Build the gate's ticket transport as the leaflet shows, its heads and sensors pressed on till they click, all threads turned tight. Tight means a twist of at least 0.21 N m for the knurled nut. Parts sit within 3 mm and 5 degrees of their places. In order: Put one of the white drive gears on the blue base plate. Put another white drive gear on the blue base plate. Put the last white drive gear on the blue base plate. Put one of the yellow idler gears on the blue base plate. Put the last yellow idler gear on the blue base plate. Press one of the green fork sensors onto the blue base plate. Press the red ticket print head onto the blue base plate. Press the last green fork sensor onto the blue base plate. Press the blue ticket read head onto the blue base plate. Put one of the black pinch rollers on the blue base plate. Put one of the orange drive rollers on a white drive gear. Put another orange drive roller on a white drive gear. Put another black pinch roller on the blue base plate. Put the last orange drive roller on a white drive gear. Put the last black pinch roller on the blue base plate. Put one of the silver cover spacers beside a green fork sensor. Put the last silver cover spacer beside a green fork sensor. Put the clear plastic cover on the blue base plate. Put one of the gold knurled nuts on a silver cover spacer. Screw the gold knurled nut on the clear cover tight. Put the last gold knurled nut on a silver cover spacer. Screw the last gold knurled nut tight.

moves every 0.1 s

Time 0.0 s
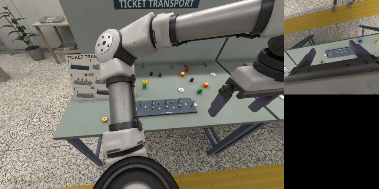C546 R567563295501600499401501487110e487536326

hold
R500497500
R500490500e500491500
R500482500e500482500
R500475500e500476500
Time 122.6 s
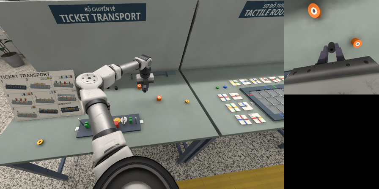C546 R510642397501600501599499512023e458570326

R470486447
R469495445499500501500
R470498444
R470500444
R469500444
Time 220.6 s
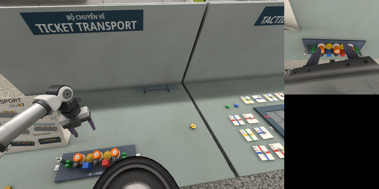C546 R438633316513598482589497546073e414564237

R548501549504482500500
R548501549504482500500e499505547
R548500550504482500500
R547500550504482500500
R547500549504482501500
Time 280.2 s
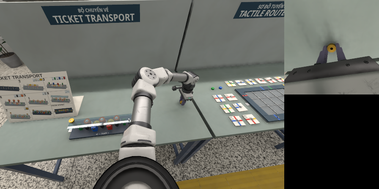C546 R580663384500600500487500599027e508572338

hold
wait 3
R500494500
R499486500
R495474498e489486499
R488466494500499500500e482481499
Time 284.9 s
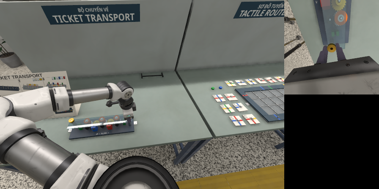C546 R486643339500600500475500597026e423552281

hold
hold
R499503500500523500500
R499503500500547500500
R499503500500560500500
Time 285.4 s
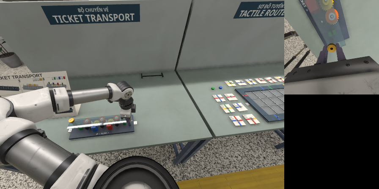C546 R486643339500600500516500599026e422553281

R499503500500561500500
R499503500500560500500
R499503500500560500500
R499503500500561499500
R499503500500561499500
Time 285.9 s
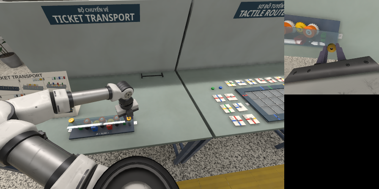C546 R486643339500600500594500535026e422556280

R499503500500561500500
R499503500500561500500
R499502500500561500500
R499502500500561500500
R499502500500561500500
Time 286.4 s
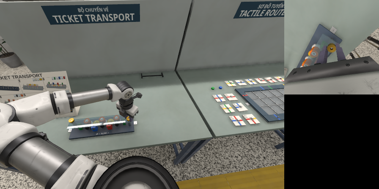C546 R486643339500600500576500435026e421558280

R499502500500560500500
R499502500500560500500
R499502500500561500500
R498501500500561500500
R498501500500561500500
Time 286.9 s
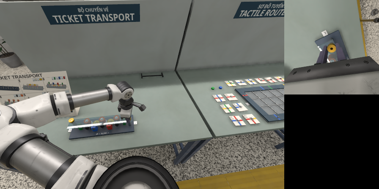C546 R486644339500600500481500402026e420560280

R499501500500561500500
R499501500500561500500
R499501500500561500500
R499501501500561500500
R499501501500561500500
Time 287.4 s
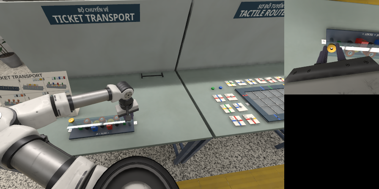C546 R486644339500600500405500468026e420561280

R499500501500560500500
R499500501500560500500
R499500501500557500510
R499500501500538500509
hold
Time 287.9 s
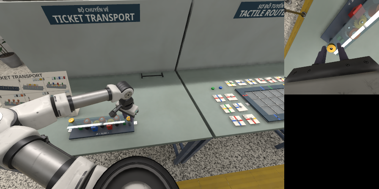C546 R486644339500600500414500550036e420563280

hold
hold
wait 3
R500500500500477500500
R500500500500454500500
R500500500500441500500
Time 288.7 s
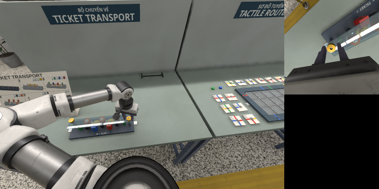C546 R486644339500600500401500512035e420562280

R500500500500440500500e500500500
R500500500500440500500
R500500500500440500500
R500500499500440500500
R501500500500440500500
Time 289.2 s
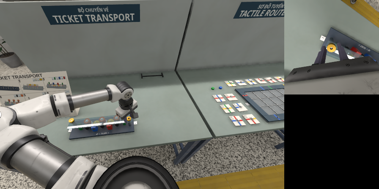C546 R486644339500600500441500420035e420561279

R500500500500440500500
R500500500500440500500e501499501
R500500500500440500500
R500500500500440500500
R500500500500440500500
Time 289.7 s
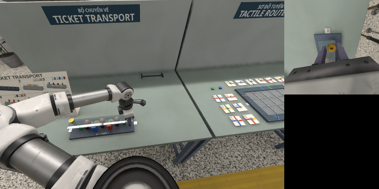C546 R486644339500600500541500409035e420560280

R500500500500440500500
R500500500500440500500
R500500500499440500500
R500500500499440500500e502498502
R500500500500440501500
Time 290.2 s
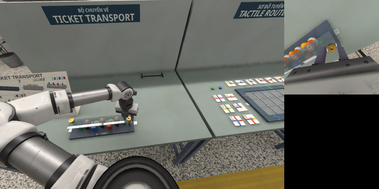C546 R486644339500600500600500491035e421557280

R500499500500440501500
R501499500500440500500
R500500500500440500500
R500500500500440500500
R500500500500440501500e502495501
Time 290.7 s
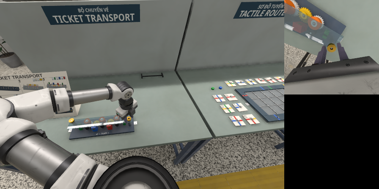C546 R486644339500600500565500576035e422554281

R500500500500440501500
R500500500500440500500
R500500500500443500465
R500500500500463500500
R500500500500485500500
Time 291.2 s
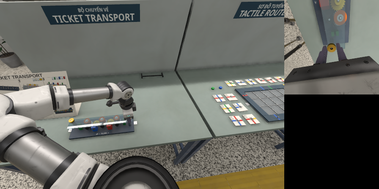C546 R486643339500600500476500597027e424551281

hold
hold
hold
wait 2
R500500500500524500500
R500500500500547500500
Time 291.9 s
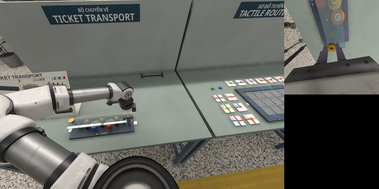C546 R486643339500600500496500600026e423551281

R500500500500559500500
R500500500500560500500
R500500500500560499500
R500500500500560499500
R500500500500560500500
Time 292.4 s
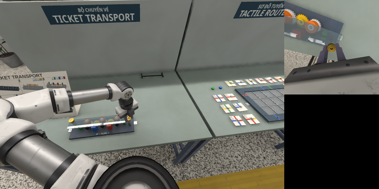C546 R486644339500600500585500553026e422554280

R500500500500560500500
R500500500500560500500
R500500500500560499500
R500500500500560499500
R500500500500560500500
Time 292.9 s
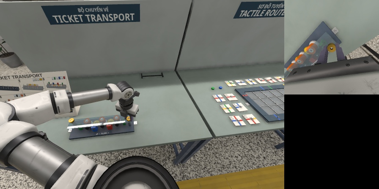C546 R486644339500600500588500453025e421557280

R500500500500560500500
R500500500500560499500
R500500500500560500500
R500500500500561500500
R500500500500561499500
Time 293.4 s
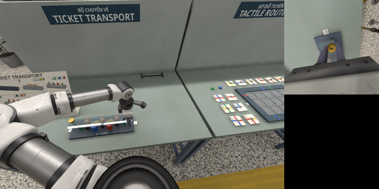C546 R486644339500600500502500400025e421559280

R500500500500560499500
R500500500500560499500
R500500501500560500500
R500500501500560500500
R500500501500560499500
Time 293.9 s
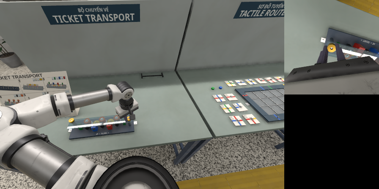C546 R486644339500600500414500449025e420561280

R500500501500560499500
R500500501500560500500
R500500501500560500500
R500500501500556499510
R500500501500537499500
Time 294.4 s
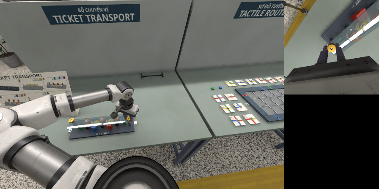C546 R486644339500600500411500546025e420563280

R500500501500515500500
R500500501500503500500
hold
hold
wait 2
R500500499500476500500
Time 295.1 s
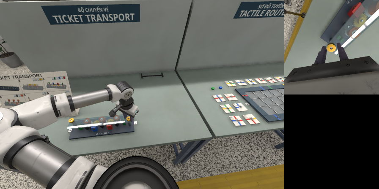C546 R486644339500600500414500551035e420563280

R500500499500453500500
R500500500500441500500e500500500
R500500500500440500500
R500500500500440500500
R500500500500440500500
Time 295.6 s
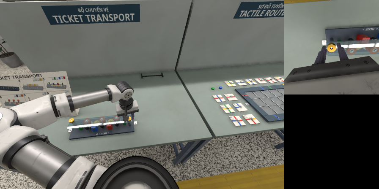C546 R486644339500600500408500460035e420562279

R500500500500440500500
R500500500500440500500
R500500500500440500500
R501500500500440500500e501499501
R500500500499440500500
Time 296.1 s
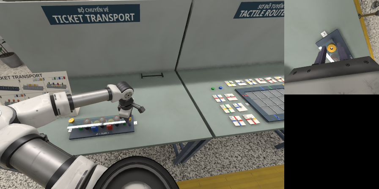C546 R486644339500600500489500401035e420560280

R500500500500440500500
R500500500500440500500
R500500500500440500500
R500500500500440500500e501498501
R500500500500440501500
